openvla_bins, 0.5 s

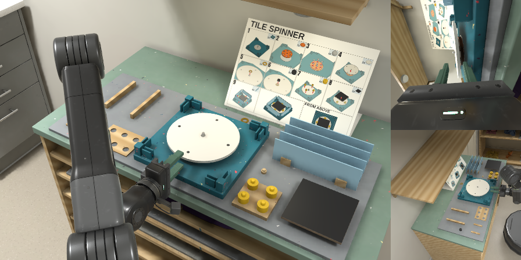R -46 85 1166, 52 -51 69, -2 80 61, 35. Base. Camera 888, -1 -76 -65

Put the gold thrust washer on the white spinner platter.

141 67 97 116 120 122 81 128 128 128
